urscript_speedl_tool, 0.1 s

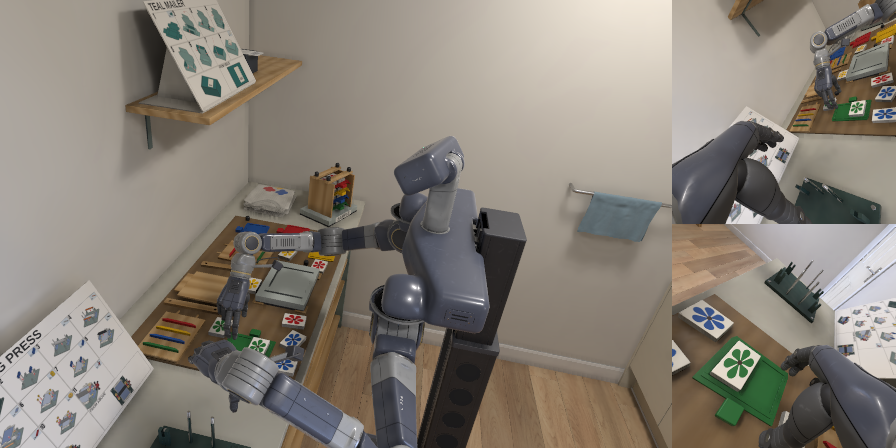R -196 952 1087, 0 100 0, -19 0 -98, 82, tips 15 -2 124, 24 95 125, 6 95 125, -10 40 66, -21 39 59. L -155 747 684, -14 97 22, 53 26 -81, 96, tips 15 12 123, 21 -106 124, 4 -106 125, -13 -107 122, -28 -104 102. Base. Camera 1024, 5 48 88, 100 -9 0

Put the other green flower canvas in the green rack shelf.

speedl(in_tool([-0.157, -0.067, 0.002, 0.00, 0.02, -0.05]), a=5) # right
rq_move(37) # right
set_thumb([0.000, 0.000, 0.000]) # right
set_index([0.000, 0.000, 0.000]) # right
set_middle([0.000, 0.000, 0.000]) # right
set_ring([0.000, 0.000, 0.000]) # right
set_little([0.000, 0.000, 0.000]) # right
speedl(in_tool([0.000, 0.000, 0.000, 0.00, 0.00, 0.00]), a=5) # left
rq_move(0) # left
set_thumb([0.000, 0.000, 0.000]) # left
set_index([0.000, 0.000, 0.000]) # left
set_middle([0.000, 0.000, 0.000]) # left
set_ring([0.000, 0.000, 0.000]) # left
set_little([0.000, 0.000, 0.000]) # left
set_base([0.000, 0.000, 0.00])
